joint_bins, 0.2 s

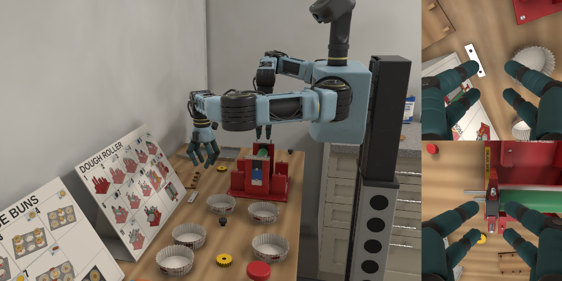R joints 100 40 -96 137 96 -86 3, 297 -88 189, 1 -1 -100, -4 100 -1, 26, tips 19 -21 131, 19 21 131, -19 22 131, -19 -21 131. L joints 90 39 -96 98 91 -85 41, 477 138 143, -2 0 -100, -95 32 2, 27, tips 19 21 131, 19 -21 131, -19 -22 131, -19 22 131. Torso joints 706. Base. Camera 135 1253 612, 26 -91 -32, -96 -27 -2

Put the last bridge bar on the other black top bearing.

128 128 128 128 128 128 128 59 128 128 128 128 128 128 128 128 128 128 128 128 118 120 125 106 124 137 144 61 128 128 128 128 128 128 128 128 128 128 128 128 128 128 128 128
